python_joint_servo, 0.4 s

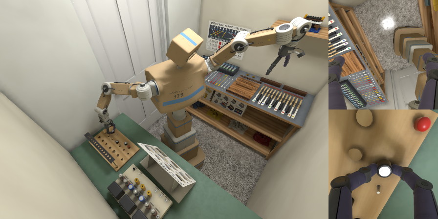R joints 94 143 -147 76 -36 8 -100, -197 -599 38, 0 0 -100, -64 77 0, 18, tips 0 -16 145, 0 19 146. L joints 148 2 146 44 -44 113 -162, 387 436 647, 0 0 -100, 0 -100 0, 126, tips 0 75 146, 0 -74 147. Torso joints 626. Base. Camera 798 -489 1227, -61 27 -74, 47 88 -7
right.servo_j([1.645, 2.489, -2.573, 1.326, -0.621, 0.143, -1.752])
right.gripper.move(0.018)
right.move_thumb(0.000, -0.016, 0.145)
right.move_index(0.000, 0.019, 0.146)
left.servo_j([2.577, 0.032, 2.555, 0.768, -0.774, 1.976, -2.827])
left.gripper.move(0.126)
left.move_thumb(0.000, 0.075, 0.146)
left.move_index(0.000, -0.074, 0.147)
torso.move(0.626)
base.move(0.000, 0.000, 0.000)

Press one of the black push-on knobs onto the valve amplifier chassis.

right.servo_j([1.530, 2.491, -2.416, 1.610, -0.701, 0.011, -1.601])
right.gripper.move(0.002)
right.move_thumb(0.000, 0.020, 0.122)
right.move_index(0.000, -0.033, 0.107)
left.servo_j([2.575, 0.033, 2.550, 0.760, -0.766, 1.983, -2.822])
torso.move(0.625)
